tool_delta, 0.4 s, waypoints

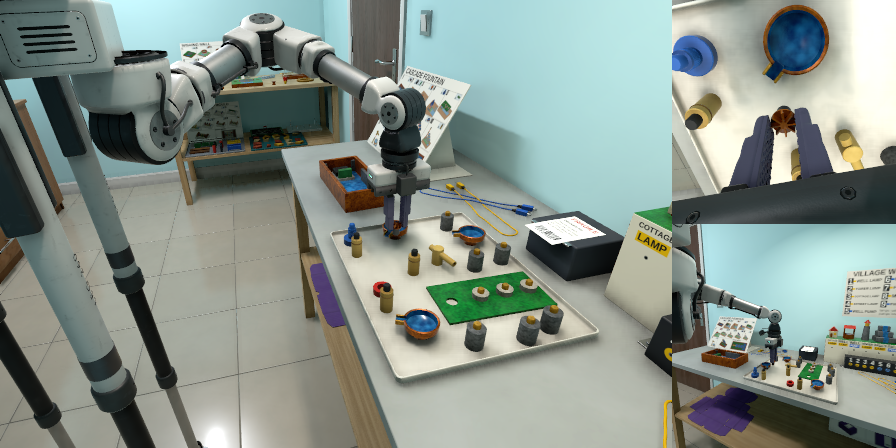R 108 387 705, 0 100 1, 96 0 28, 20. Base. Camera 1262, -2 48 88, 100 4 0

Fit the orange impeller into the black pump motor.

R653505481500500500480 B500500500
